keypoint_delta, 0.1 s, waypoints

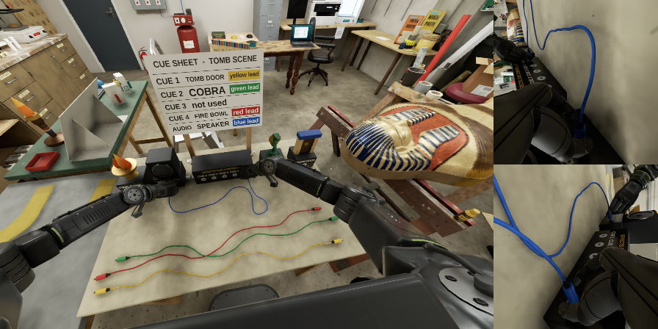R 3 643 476, -6 84 54, -98 6 -20, 15, tips 13 20 104, 13 59 105, 5 36 61, -9 33 54, -18 32 51. L -346 646 406, -23 67 71, -97 -19 -14, 15, tips 13 -20 104, 13 -58 105, 6 -37 62, -9 -34 54, -18 -33 49. Base. Camera 682, 0 76 65, 100 0 0

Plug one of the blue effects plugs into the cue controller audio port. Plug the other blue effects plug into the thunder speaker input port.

R505478483496500501505499503t500500500i500500500m500500502r500500501l501501502 L500481485494498500503500502t500500500i500499500m500500500r500500500l500500500 B500500500
